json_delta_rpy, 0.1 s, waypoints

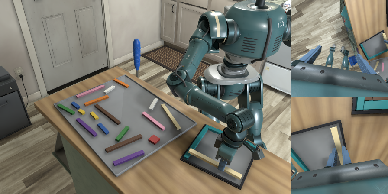R 555 -314 910, -4 -4 -100, 74 -68 0, 16. L 497 79 1182, 0 0 -100, 0 -100 0, 110. Base. Camera 1068 -653 1602, -80 12 -59, 14 99 0

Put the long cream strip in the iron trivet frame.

{"right": {"position": {"x": 4.1, "y": -0.6, "z": -17.0}, "grip": 0.09}, "left": {"position": {"x": 0.0, "y": 0.0, "z": 0.1}}, "base": {"forward": 0.1, "left": -0.1, "turn_left": 0.0}}
